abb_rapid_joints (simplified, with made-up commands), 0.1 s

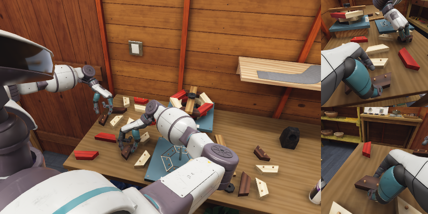R joints 77 10 -90 78 115 -73 -42, 479 204 27, -43 -18 -88, -37 93 0, 19, tips 21 30 153, 23 85 154, 9 54 91. L joints 59 68 -60 72 124 -80 -56, 577 507 57, -39 -24 -89, -54 84 0, 32, tips 22 -22 153, 22 -94 155, 9 -54 93. Torso joints 558. Base. Camera 3 -376 839, 63 49 -60, 62 -78 1
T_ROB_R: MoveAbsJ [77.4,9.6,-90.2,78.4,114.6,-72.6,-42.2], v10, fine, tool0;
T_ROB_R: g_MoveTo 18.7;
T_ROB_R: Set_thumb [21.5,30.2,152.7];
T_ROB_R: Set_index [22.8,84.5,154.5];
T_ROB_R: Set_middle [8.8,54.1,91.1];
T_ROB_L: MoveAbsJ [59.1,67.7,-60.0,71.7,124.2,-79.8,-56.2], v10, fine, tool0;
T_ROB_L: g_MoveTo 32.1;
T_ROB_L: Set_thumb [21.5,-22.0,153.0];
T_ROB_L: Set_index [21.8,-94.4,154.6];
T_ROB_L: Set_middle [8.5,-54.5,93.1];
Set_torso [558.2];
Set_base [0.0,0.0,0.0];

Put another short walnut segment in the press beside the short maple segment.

T_ROB_R: MoveAbsJ [78.8,10.8,-88.8,80.9,114.9,-73.0,-39.3], v150, fine, tool0;
T_ROB_R: g_MoveTo 2.8;
T_ROB_R: Set_thumb [23.3,53.0,147.0];
T_ROB_R: Set_index [25.8,62.5,147.5];
T_ROB_R: Set_middle [8.8,54.1,87.1];
T_ROB_L: MoveAbsJ [59.0,67.7,-60.0,71.8,124.2,-79.8,-56.1], v20, fine, tool0;
T_ROB_L: g_MoveTo 31.9;
T_ROB_L: Set_thumb [21.2,-21.7,153.1];
T_ROB_L: Set_index [21.6,-94.9,154.7];
T_ROB_L: Set_middle [9.2,-54.5,92.8];
Set_base [0.0,-0.1,0.0];
